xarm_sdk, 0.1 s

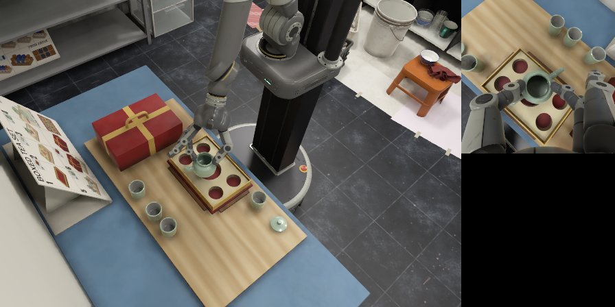R 497 194 951, 42 34 -84, 67 -74 4, 46, tips 0 -36 175, 30 103 174, 0 34 178, -30 94 176. Camera 890 738 1909, -40 -43 -81, -80 59 8
arm.set_servo_cartesian([497.4, 194.2, 951.3, 177.5, -32.5, 43.6])
arm.set_gripper_position(259)
arm.move_thumb(0.0, -35.9, 175.1)
arm.move_index(30.3, 102.7, 173.6)
arm.move_middle(0.0, 33.9, 177.5)
arm.move_ring(-30.3, 94.2, 175.9)

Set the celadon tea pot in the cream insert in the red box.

arm.set_servo_cartesian([484.4, 192.1, 946.7, 177.7, -32.3, 51.2])
arm.set_gripper_position(176)
arm.move_thumb(0.0, -14.8, 169.0)
arm.move_index(30.3, 107.1, 170.9)
arm.move_middle(0.0, 0.5, 166.4)
arm.move_ring(-30.3, 94.3, 175.9)
